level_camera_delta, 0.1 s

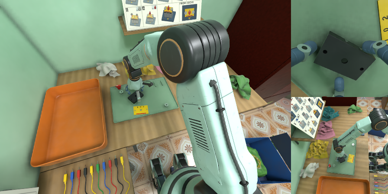R -58 603 434, 0 100 -1, -68 -1 -73, 79, tips 0 -48 147, 41 24 146, -42 24 146. Base. Camera 633, 0 83 56, 100 0 0

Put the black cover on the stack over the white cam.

R501508499500500500501t500500500i500501500m500500500 B500500500
